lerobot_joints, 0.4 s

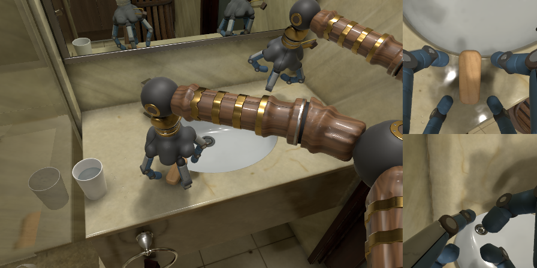R joints 21 86 -78 46 71 -79 -116, 1000 -230 906, 31 0 -95, -73 64 -24, 15, tips 0 0 179, 34 0 132, 0 34 132, -34 0 132. L joints -48 91 96 96 -80 -83 49, 759 187 846, 14 -10 -99, 14 -98 12, 91, tips 0 56 179, 56 0 179, 0 -55 179, -56 0 179. Torso joints 195. Camera 254 288 1472, 68 -23 -70, -31 -95 2
{"right_j1.pos": 20.7, "right_j2.pos": 85.8, "right_j3.pos": -78.1, "right_j4.pos": 45.8, "right_j5.pos": 71.2, "right_j6.pos": -78.6, "right_j7.pos": -116.0, "right_grip.pos": 8, "right_thumb_x.pos": 0.0, "right_thumb_y.pos": -0.4, "right_thumb_z.pos": 178.7, "right_index_x.pos": 34.1, "right_index_y.pos": 0.2, "right_index_z.pos": 132.0, "right_middle_x.pos": -0.1, "right_middle_y.pos": 34.3, "right_middle_z.pos": 132.1, "right_ring_x.pos": -34.5, "right_ring_y.pos": 0.0, "right_ring_z.pos": 132.0, "left_j1.pos": -47.7, "left_j2.pos": 90.8, "left_j3.pos": 96.4, "left_j4.pos": 96.3, "left_j5.pos": -79.9, "left_j6.pos": -82.7, "left_j7.pos": 48.5, "left_grip.pos": 47, "left_thumb_x.pos": 0.0, "left_thumb_y.pos": 55.7, "left_thumb_z.pos": 178.9, "left_index_x.pos": 55.5, "left_index_y.pos": 0.1, "left_index_z.pos": 179.0, "left_middle_x.pos": 0.2, "left_middle_y.pos": -55.3, "left_middle_z.pos": 178.9, "left_ring_x.pos": -55.9, "left_ring_y.pos": 0.0, "left_ring_z.pos": 178.9, "t1.pos": 194.9}

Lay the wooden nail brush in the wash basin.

{"right_j1.pos": 20.7, "right_j2.pos": 86.0, "right_j3.pos": -78.1, "right_j4.pos": 45.8, "right_j5.pos": 71.2, "right_j6.pos": -78.7, "right_j7.pos": -116.0, "right_grip.pos": 8, "right_thumb_x.pos": 0.0, "right_thumb_y.pos": -0.2, "right_thumb_z.pos": 179.2, "right_index_x.pos": 34.2, "right_index_y.pos": 0.2, "right_index_z.pos": 131.9, "right_middle_x.pos": 0.1, "right_middle_y.pos": 34.0, "right_middle_z.pos": 132.1, "right_ring_x.pos": -34.3, "right_ring_y.pos": -0.2, "right_ring_z.pos": 132.4, "left_j1.pos": -47.5, "left_j2.pos": 89.9, "left_j3.pos": 97.9, "left_j4.pos": 96.2, "left_j5.pos": -78.7, "left_j6.pos": -81.3, "left_j7.pos": 48.1, "left_grip.pos": 47, "left_thumb_x.pos": 0.0, "left_thumb_y.pos": 56.4, "left_thumb_z.pos": 178.8, "left_index_x.pos": 55.7, "left_index_y.pos": 0.0, "left_index_z.pos": 178.9, "left_middle_x.pos": 0.2, "left_middle_y.pos": -55.4, "left_middle_z.pos": 178.8, "left_ring_x.pos": -56.0, "left_ring_y.pos": 0.0, "left_ring_z.pos": 178.8, "t1.pos": 192.3}
